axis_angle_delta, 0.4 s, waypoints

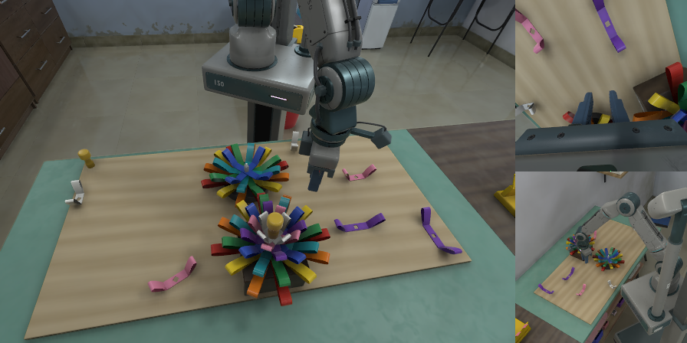R 465 309 114, 0 0 -100, 99 13 0, 26. Base. Camera 866 318 545, -64 -22 -74, -36 93 4

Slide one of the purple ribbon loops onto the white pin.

position: 0.8 11.3 -3.7; rotation: 0.01 -0.02 1.00 19.4
base: 0.0 0.0 0.0
